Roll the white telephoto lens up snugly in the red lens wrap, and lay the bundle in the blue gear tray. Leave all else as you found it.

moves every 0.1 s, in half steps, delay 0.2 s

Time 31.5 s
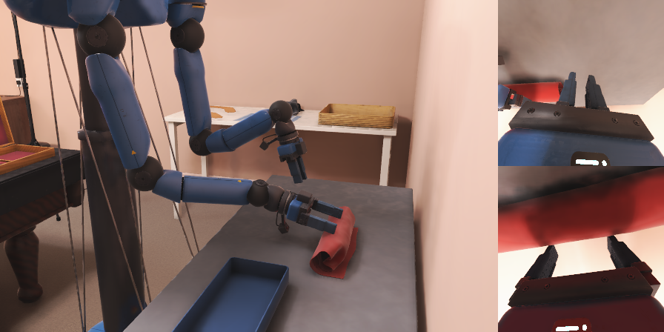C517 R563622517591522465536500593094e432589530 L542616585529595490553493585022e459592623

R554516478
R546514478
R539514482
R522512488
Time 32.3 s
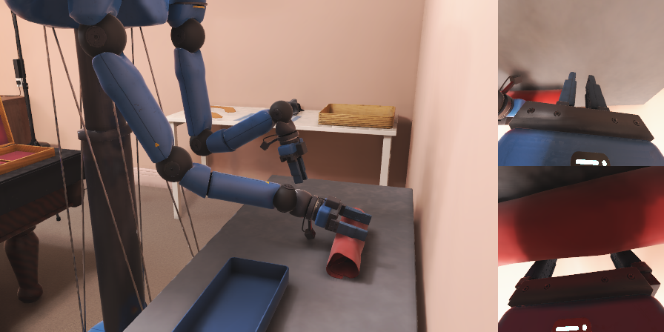C517 R578623511591523466535500594094e449583529 L542616585529595490553493585022e459592623

hold
hold
R488482501501502504500
R474464504504502507500
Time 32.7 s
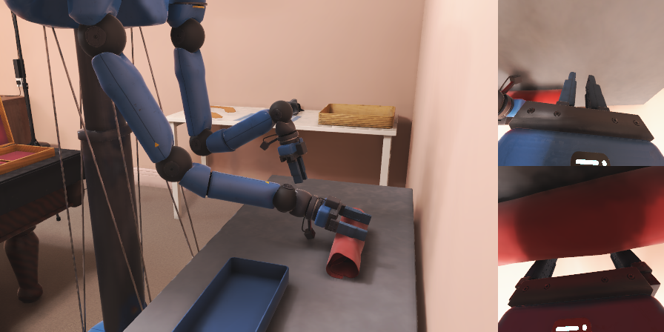C517 R578624511591523466535500594094e449583529 L542616585529595490553493585022e459592623

R469458510505500511500
R466464511504498517500
R464466513505496521500
R469476516500490525500
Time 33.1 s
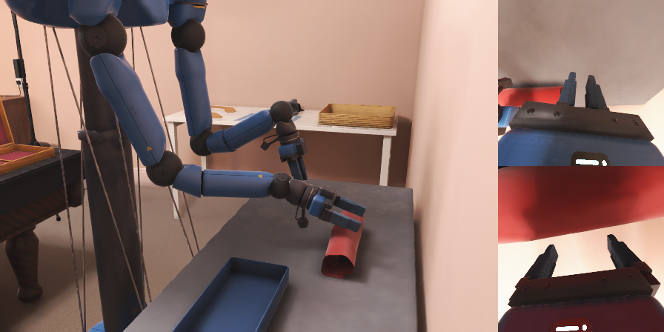C517 R571616513588533466536500593094e440587529 L542616585529595490553493585022e459592623

R481490513487474530500
R490502509476462535500
R493506506472458536500 L500500500
R494506508472456536500
